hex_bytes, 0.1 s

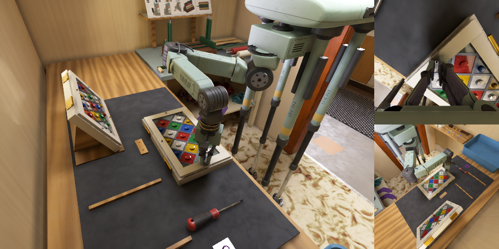R 82 554 518, 0 100 -1, -96 0 28, 7. Base. Camera 622, 2 61 79, 100 -3 0

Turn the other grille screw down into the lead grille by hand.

7F97F08008037FEAB6FFF800800800
